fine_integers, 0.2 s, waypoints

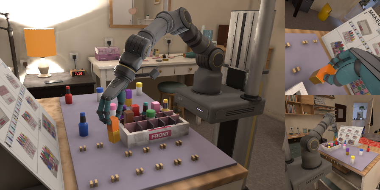R 603 272 110, 0 0 -100, 92 39 0, 21, tips 13 28 105, 19 62 107, 3 62 108. Base. Camera 767 843 377, -38 -87 -32, -92 39 2
60304,27187,10995,-17398,-26153,31,2144,1262,2773,10461,1899,6174,10686,333,6179,10819,0,0,0

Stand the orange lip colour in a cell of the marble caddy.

56464,26125,15507,-17630,-26009,44,649,1269,3373,10299,1947,6019,10649,312,5835,10723,2,-18,1
